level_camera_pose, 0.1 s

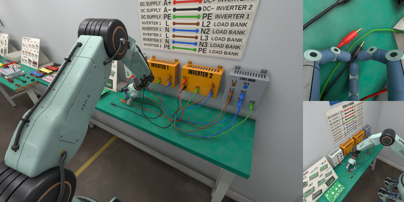R -177 511 747, -50 79 34, 16 -30 94, 14, tips 0 -14 132, 13 8 133, -13 8 133. Camera 519, -4 58 81, 100 6 0
R456628437450579534516470594014t500500500i500500500m500500500

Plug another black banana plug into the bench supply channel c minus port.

R456629437450579534516469594005t500503501i496497500m503497500
